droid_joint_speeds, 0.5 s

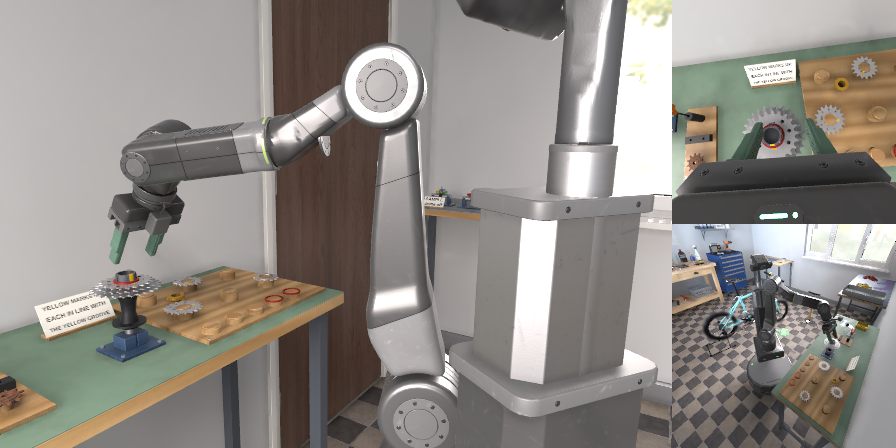R joints -56 15 83 -15 53 29, 446 371 167, 45 29 -85, 53 -85 0, 60. Torso joints 255. Base. Camera -481 353 381, 91 -37 -19, -37 -93 0

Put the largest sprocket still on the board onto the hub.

[0.48, 0.03, -0.12, 0.75, 0.02, -1.43, 0.18, 0.000, 0.000, 0.000, 0.000]
